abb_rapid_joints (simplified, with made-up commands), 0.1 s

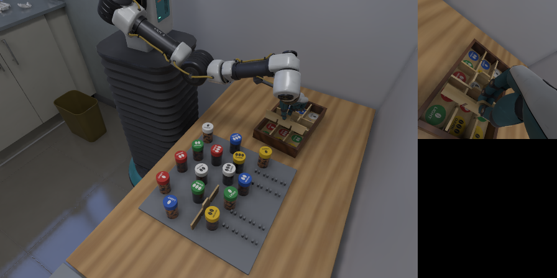R joints 57 -2 56 36 -98 -68, 629 -100 120, 2 2 -100, 20 98 2, 1, tips 15 39 124, 24 54 125, 7 55 125, -10 43 56, -22 42 51. Torso joints 343. Base. Camera 698 -873 757, -30 62 -72, 90 44 0
MoveAbsJ [57.5,-2.5,55.9,35.7,-98.4,-67.6], v10, fine, tool0;
g_MoveTo 0.6;
Set_thumb [14.8,38.8,124.1];
Set_index [23.6,54.1,125.5];
Set_middle [6.9,54.7,125.3];
Set_ring [-10.5,42.5,56.1];
Set_little [-21.9,42.0,50.9];
Set_torso [342.7];
Set_base [0.0,0.0,0.0];

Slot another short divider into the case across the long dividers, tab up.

MoveAbsJ [53.1,-1.1,59.9,39.2,-95.2,-67.8], v200, fine, tool0;
g_MoveTo 0.4;
Set_thumb [16.0,49.4,120.5];
Set_index [22.9,48.7,123.4];
Set_middle [5.9,49.1,122.5];
Set_ring [-10.2,42.4,56.1];
Set_little [-21.5,41.9,50.8];
Set_base [0.0,-0.1,0.0];
